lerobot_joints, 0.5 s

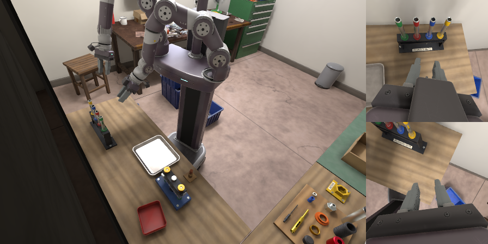R joints 52 17 24 124 68 19 47, 305 -392 1020, 32 9 -94, 28 -96 1, 36. L joints -56 37 25 105 32 -29 -10, 377 -178 978, 55 -35 -76, -53 -85 1, 31. Torso joints 810. Base. Camera 884 521 1625, -62 -36 -70, -57 81 9
{"right_j1.pos": 51.9, "right_j2.pos": 16.7, "right_j3.pos": 24.0, "right_j4.pos": 124.0, "right_j5.pos": 67.9, "right_j6.pos": 19.1, "right_j7.pos": 46.5, "right_grip.pos": 38, "left_j1.pos": -56.1, "left_j2.pos": 36.9, "left_j3.pos": 25.4, "left_j4.pos": 104.9, "left_j5.pos": 32.2, "left_j6.pos": -29.4, "left_j7.pos": -9.6, "left_grip.pos": 33, "t1.pos": 810.4, "forward.pos": 0.0, "left.pos": 0.0, "turn_left.pos": 0.0}

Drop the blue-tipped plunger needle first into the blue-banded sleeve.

{"done": true}
